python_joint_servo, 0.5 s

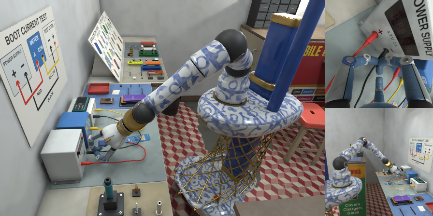R joints -40 57 -38 94 148 -2 -38, 710 58 48, 66 -25 -71, 0 -94 34, 1, tips 0 -9 133, 5 3 131, -8 6 134. Torso joints 520. Base. Camera 742 639 622, -37 -74 -56, -91 42 5
arm.servo_j([-0.705, 1.001, -0.659, 1.646, 2.584, -0.028, -0.670])
arm.gripper.move(0.001)
arm.move_thumb(0.000, -0.009, 0.133)
arm.move_index(0.005, 0.003, 0.131)
arm.move_middle(-0.008, 0.006, 0.134)
torso.move(0.520)
base.move(0.000, 0.000, 0.000)

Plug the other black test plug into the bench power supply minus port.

arm.servo_j([-0.690, 1.003, -0.651, 1.633, 2.579, -0.030, -0.673])
arm.gripper.move(0.000)
arm.move_thumb(0.000, 0.001, 0.125)
arm.move_index(-0.006, -0.003, 0.122)
arm.move_middle(0.005, -0.003, 0.121)
base.move(0.000, 0.000, -0.001)
